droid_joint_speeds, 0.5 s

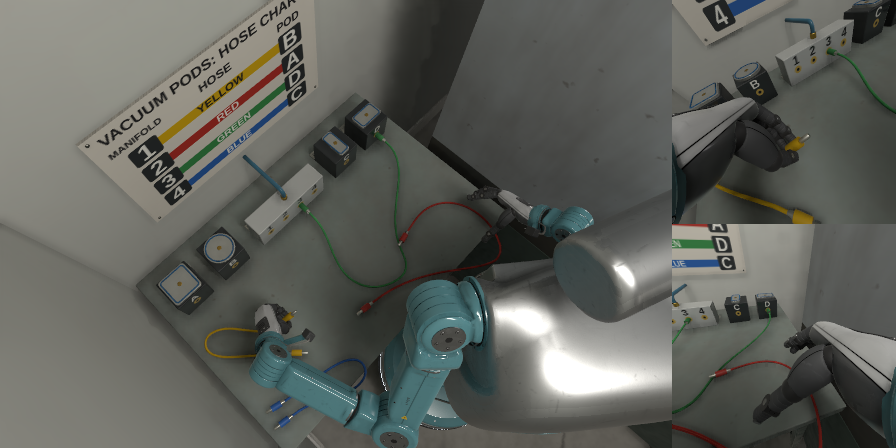R joints -4 9 -32 134 12 -72 46, 323 14 131, -6 63 -77, 100 8 -1, 96, tips 15 -12 123, 21 106 124, 4 106 125. L joints -32 7 73 114 65 -80 -15, 125 533 66, 12 -32 -94, -82 -57 9, 9, tips 14 -32 124, 24 -57 126, 6 -56 125. Torso joints 399. Base. Camera -52 426 1181, 35 -4 -94, -10 -100 1

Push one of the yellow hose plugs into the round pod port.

[0.00, 0.00, 0.00, 0.00, 0.00, 0.00, 0.00, 0.00, 0.000, 0.000, 0.000, 0.000, 0.000, 0.000, 0.000, 0.000, 0.000, 0.32, -0.12, -0.02, 0.20, -0.77, -0.03, 1.07, 1.00, 0.000, 0.000, 0.000, 0.000, 0.000, 0.000, 0.000, 0.000, 0.000, 0.001, 0.000, 0.000, 0.000]
